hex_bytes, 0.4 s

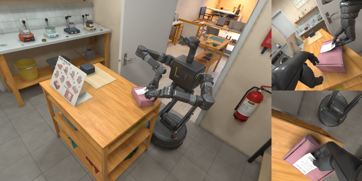R 205 860 1167, -75 47 -46, 42 88 21, 0, tips 14 41 124, 23 53 125, 6 51 124, -10 43 56, -22 41 51. L 216 826 987, -9 98 20, 78 19 -60, 44, tips 15 -18 124, 24 -77 125, 7 -77 125, -10 -40 66, -21 -39 60. Base. Camera 1807, 7 60 79, 99 -11 0

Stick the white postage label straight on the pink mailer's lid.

804800802800800800FFF7F280E80B8008008008008008008008008008008008009AA3E190A67F71E72584B800800800800800800800800800800800800800800800800800800
